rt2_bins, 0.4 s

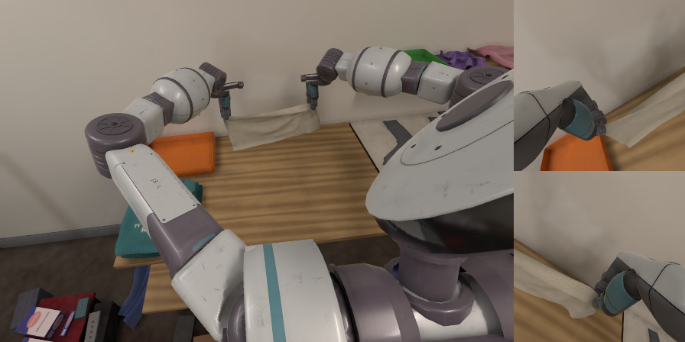R 987 -76 1028, 1 -1 -100, 100 3 1, 0, tips 21 45 153, 30 62 155, 6 58 152. L 968 304 1032, 0 0 -100, -100 -2 0, 0, tips 22 -49 154, 31 -65 156, 7 -59 153. Base. Camera -30 212 1660, 71 -1 -71, -8 -99 -6

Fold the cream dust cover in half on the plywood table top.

0 126 128 128 128 128 128 255 128 128 128 128 128 128 128 128 128 126 127 128 128 128 128 255 128 128 128 128 128 128 128 128 128 128 128 128
